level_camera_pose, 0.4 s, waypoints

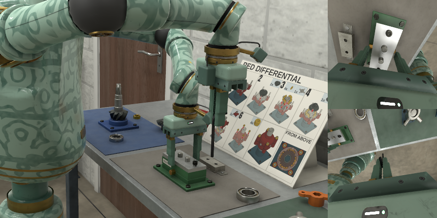R 120 291 959, 0 100 1, 51 0 -86, 5. L 70 486 1228, 1 100 -1, -86 0 -51, 70. Base. Camera 540, 1 27 96, 100 -3 0
R530573490500600501551500414005 L518621557501600499414500449070 B500500500

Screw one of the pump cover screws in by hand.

R530573490500600501551500414000 L518618557501600498415500447070
